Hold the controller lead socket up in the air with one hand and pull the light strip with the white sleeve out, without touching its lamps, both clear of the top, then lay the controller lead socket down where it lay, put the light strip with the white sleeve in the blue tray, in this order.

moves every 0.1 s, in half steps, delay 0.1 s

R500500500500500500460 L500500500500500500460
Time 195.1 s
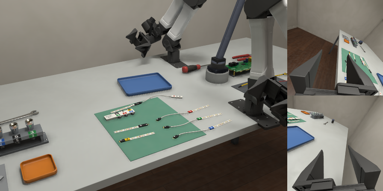C526 R476603601424517437442438554075 L569592422414516452449469580075

R494498498507498504460 L494500506500506496460
R485498497518492512470 L484502514500518488460
R474496488537482524500 L467504533495538475482
R462492478558470540500 L447508556488560459500
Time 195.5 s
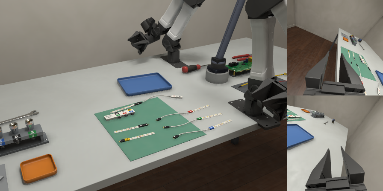C526 R475604600425518436443433548034 L567593423412519457453471583035

R457490463572460554500 L435510575482576450500
R460490451575456560500 L432512580480582447500
R470490440574452567500 L432514580474584448500
R477490435573450568500 L431516577466584450500
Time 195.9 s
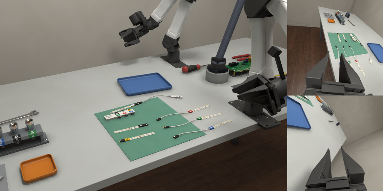C526 R469602592435524428465406501034 L555594437410544498492489599034

R486492434569448570500 L433518574461582453500
R491492432567448574500 L433516571456580457500
R496494433561446575500 L431516570456580462500
R496492433559446578500 L429518573453580465500
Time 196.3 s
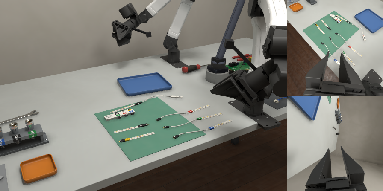C526 R466601580448530420516411457034 L542598451435571527545507589034

R497492434557444582500 L426518574453578470500
R498494432553444584500 L427516572450578475500
R503494433548444584500 L427516569449578479500
R507494433547442585500 L426516571446580484500
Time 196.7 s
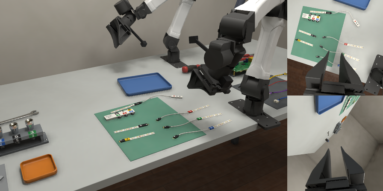C526 R466600567460534415571453448034 L530602465466590528585516550034

R507492433544442588500 L422518573443578489500
R503492433539442591500 L422520573444576495500
R503494433536442592500 L420524572444576498500
R506494432533440593500 L417528570444576502500
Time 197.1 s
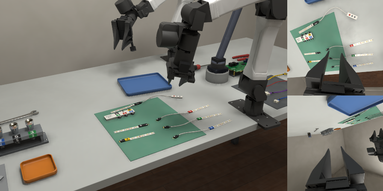C526 R467599555472537411596514475034 L516606478483598507598517497034

R509500434529440592500 L415530569445574508500
R514510438527440591500 L415530569447572511500
R515514440522442588500 L420532565450568515500
R517518444521444582500 L423534560453564517500
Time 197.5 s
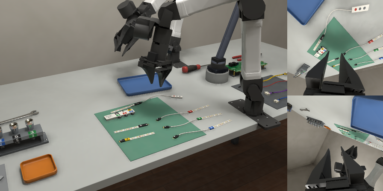C526 R468598543483538409573567515034 L501611490476595482585511448034

R517520451516450572500 L440538549460554515500
R517516459511458557500 L458544540466544512500
R512506467506468542500 L473538530476532508500
R507496474502478530500 L484532521484522506500
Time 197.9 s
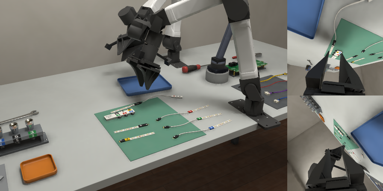C526 R470598534492539408529589535034 L491618498460587470563502422034

R503490481501486517500 L495524511489514502500
hold
R503494492501496503500
L502512501
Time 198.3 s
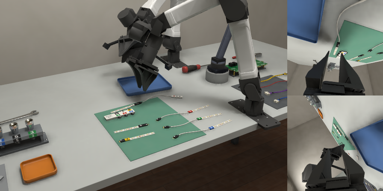C526 R470598532494539408517591537034 L490620500455584469557500418034

hold
R502496494 L502512501497502498493
L498518492
L494532480499500497500
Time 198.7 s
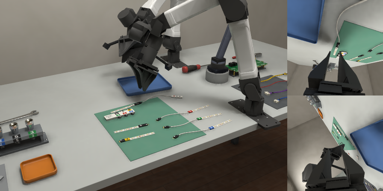C526 R471598531495539408517591538034 L490620500456584469557499418027

L493546474
L490556472
L492556476
L496552483
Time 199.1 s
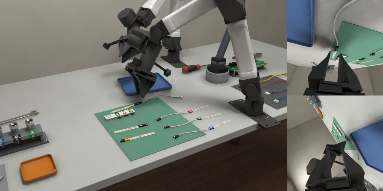C526 R471598531495539408517591538034 L488627497456584469557499418027

L499542490501500498500
L502532494
L503522495
L505518496
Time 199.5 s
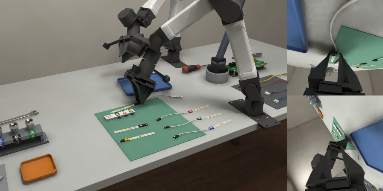C526 R471598531495539408517591538034 L487632495456584469557500418027

hold
hold
L505518496500500496479
hold
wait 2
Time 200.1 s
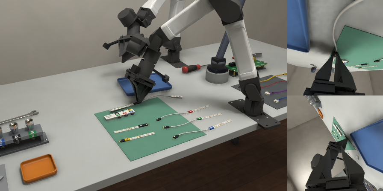C526 R471598531495539408517591538034 L486632496455584470557502418009

L511516490
R497496493499500502500 L511510490498504496500
R495498492499502502500 L510502492502510497500
R497496486 L510498492507518497500
R501496484 L510492495509526497500
R504496479 L508484498513534499500
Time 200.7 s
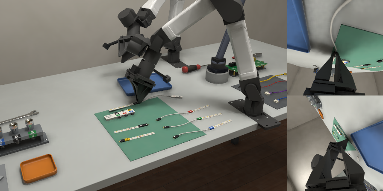C526 R470598531494539408517591537034 L487632496453585476551504414009

R503492473498502499500 L503476502518542502500
R503488466 L498468506523550505500
R503486462497504501500 L497462505526556507500
R507488457 L496458507528558508500
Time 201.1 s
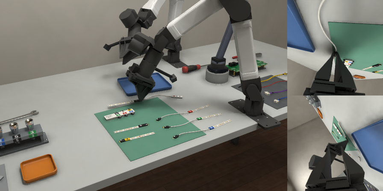C526 R472598527493539408518591538034 L488629497450587499525514404009

R509488453499504502500 L496456507526558507500
R511488450 L497462508526556505500
R513488447497504501500 L496464507524552504500
R515488443 L494468506521544504500
